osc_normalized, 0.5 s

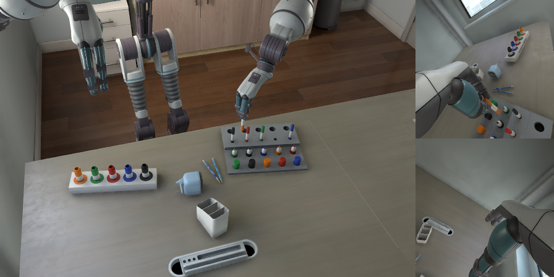R 731 -338 1368, 0 0 -100, 99 -17 0, 119, tips 21 -14 152, 30 130 154, 6 130 155. L 619 166 970, 2 -6 -100, -53 85 -6, 9, tips 20 -45 153, 30 -71 155, 6 -78 154. Camera 1579 -429 1932, -64 30 -70, 41 91 1

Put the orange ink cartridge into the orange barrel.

[-0.001, 0.000, 0.000, 0.000, 0.000, 0.000, -1.00, 0.000, 0.000, 0.000, 0.000, 0.000, 0.000, 0.000, 0.000, 0.000, -0.099, -0.772, 0.007, 0.000, 0.000, 0.000, 1.00, 0.000, 0.000, 0.000, 0.000, 0.000, 0.000, 0.000, 0.000, 0.000]
